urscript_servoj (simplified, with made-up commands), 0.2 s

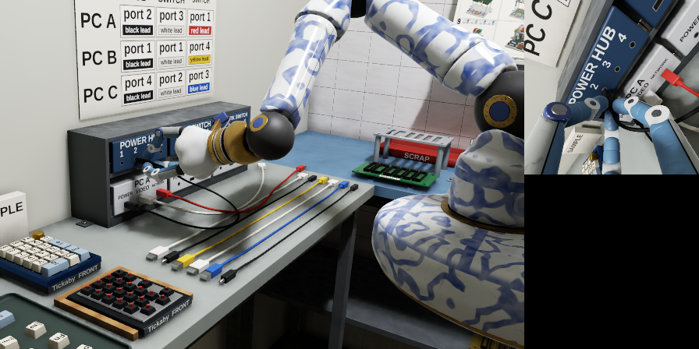R joints 14 57 53 126 28 -77 135, 602 197 118, 94 4 -35, -35 -2 -94, 6, tips 0 -13 146, 7 6 146, -8 5 146. Torso joints 511. Base. Camera -35 862 383, 50 -82 -29, -84 -54 6
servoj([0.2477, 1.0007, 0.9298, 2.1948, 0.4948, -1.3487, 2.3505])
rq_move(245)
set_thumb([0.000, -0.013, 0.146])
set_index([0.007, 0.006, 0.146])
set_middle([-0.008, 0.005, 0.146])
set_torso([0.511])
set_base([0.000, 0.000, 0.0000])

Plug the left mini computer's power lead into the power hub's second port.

servoj([0.2492, 1.0028, 0.9265, 2.1813, 0.4880, -1.3414, 2.3477])
rq_move(255)
set_thumb([0.000, -0.011, 0.145])
set_index([0.001, 0.001, 0.143])
set_middle([-0.002, 0.001, 0.143])
set_base([0.000, 0.000, -0.0002])
